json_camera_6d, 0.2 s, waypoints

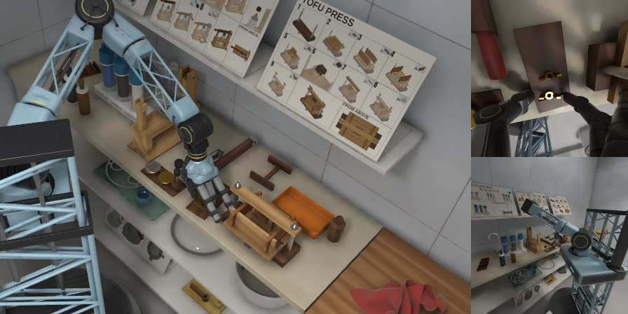R -113 138 1834, 3 80 60, 64 45 -62, 54, tips 0 -40 176, 30 125 157, 0 37 178, -30 125 157. Camera 1422, 9 -71 -70
{"arm": {"position": [-0.113, 0.138, 1.834], "rotation": [0.766, -0.403, 0.501, 0.642, 0.447, -0.623], "gripper": 0.054, "thumb": [0.000, -0.040, 0.176], "index": [0.030, 0.125, 0.157], "middle": [0.000, 0.037, 0.178], "ring": [-0.030, 0.125, 0.157]}}

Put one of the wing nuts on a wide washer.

{"arm": {"position": [-0.113, 0.138, 1.834], "rotation": [0.766, -0.404, 0.500, 0.643, 0.446, -0.623], "gripper": 0.050, "thumb": [0.000, -0.037, 0.176], "index": [0.030, 0.125, 0.157], "middle": [0.000, 0.033, 0.178], "ring": [-0.030, 0.125, 0.157]}}
